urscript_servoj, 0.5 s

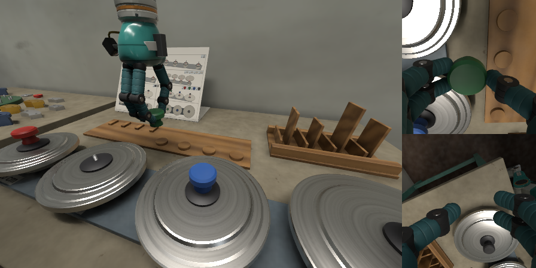R joints 144 119 -113 121 109 -102 -130, 304 -429 281, 0 0 -100, -94 35 0, 33, tips 0 -17 145, 12 33 146, -12 33 146. L joints 82 69 -64 114 -91 89 60, 433 216 129, 1 0 -100, 100 -5 1, 31, tips 0 24 145, 12 -24 146, -12 -24 146. Torso joints 466. Base. Head 19 29. Camera 193 30 234, 83 29 -49, 33 -94 0
servoj([2.5065, 2.0686, -1.9732, 2.1165, 1.8951, -1.7721, -2.2635]) # right
rq_move(188) # right
set_thumb([0.000, -0.017, 0.145]) # right
set_index([0.012, 0.033, 0.146]) # right
set_middle([-0.012, 0.033, 0.146]) # right
servoj([1.4276, 1.1984, -1.1205, 1.9933, -1.5833, 1.5473, 1.0548]) # left
rq_move(193) # left
set_thumb([0.000, 0.024, 0.145]) # left
set_index([0.012, -0.024, 0.146]) # left
set_middle([-0.012, -0.024, 0.146]) # left
set_torso([0.466])
set_base([0.000, 0.000, 0.0000])
set_head([0.3356, 0.5064])

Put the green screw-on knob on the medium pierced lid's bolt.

servoj([2.5062, 2.0677, -1.9734, 2.1164, 1.8944, -1.7720, -2.2631]) # right
set_index([0.012, 0.033, 0.147]) # right
servoj([1.2751, 1.4751, -1.0841, 2.2902, -1.5877, 1.4414, 1.4281]) # left
rq_move(223) # left
set_thumb([0.000, 0.002, 0.136]) # left
set_index([0.012, -0.006, 0.140]) # left
set_middle([-0.012, -0.007, 0.141]) # left
set_head([0.3330, 0.5054])
